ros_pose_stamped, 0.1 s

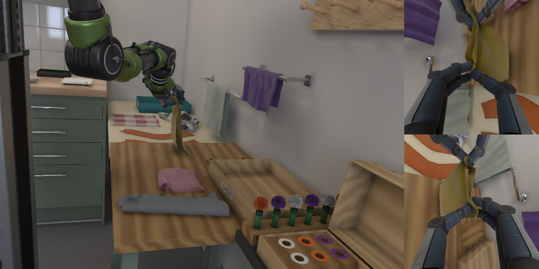R 411 294 221, 59 59 -55, 68 0 73, 0, tips 0 -5 142, 12 7 145, -12 7 145. L 410 398 221, 67 -54 -51, -60 0 -80, 0, tips 0 5 141, 12 -7 144, -12 -7 145. Camera 199 -919 455, 25 93 -28, 97 -23 10
right_pose: {position: {x: 0.4109, y: 0.2943, z: 0.2213}, orientation: {x: 0.529, y: 0.704, z: 0.470, w: 0.070}}
right_gripper: {position: 0.0000}
right_thumb: {thumb_x: 0.0000, thumb_y: -0.0049, thumb_z: 0.1418}
right_index: {index_x: 0.0115, index_y: 0.0072, index_z: 0.1448}
right_middle: {middle_x: -0.0115, middle_y: 0.0071, middle_z: 0.1447}
left_pose: {position: {x: 0.4100, y: 0.3982, z: 0.2213}, orientation: {x: -0.518, y: 0.696, z: -0.481, w: 0.124}}
left_gripper: {position: 0.0000}
left_thumb: {thumb_x: 0.0000, thumb_y: 0.0050, thumb_z: 0.1414}
left_index: {index_x: 0.0115, index_y: -0.0069, index_z: 0.1443}
left_middle: {middle_x: -0.0115, middle_y: -0.0069, middle_z: 0.1446}

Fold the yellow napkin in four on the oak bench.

right_pose: {position: {x: 0.3838, y: 0.2944, z: 0.2030}, orientation: {x: 0.543, y: 0.706, z: 0.452, w: 0.047}}
right_thumb: {thumb_x: 0.0000, thumb_y: 0.0032, thumb_z: 0.1374}
right_index: {index_x: 0.0115, index_y: -0.0003, index_z: 0.1411}
right_middle: {middle_x: -0.0115, middle_y: -0.0018, middle_z: 0.1408}
left_pose: {position: {x: 0.3833, y: 0.3982, z: 0.2033}, orientation: {x: -0.534, y: 0.700, z: -0.464, w: 0.101}}
left_thumb: {thumb_x: 0.0000, thumb_y: -0.0031, thumb_z: 0.1374}
left_index: {index_x: 0.0115, index_y: 0.0006, index_z: 0.1412}
left_middle: {middle_x: -0.0115, middle_y: 0.0009, middle_z: 0.1413}
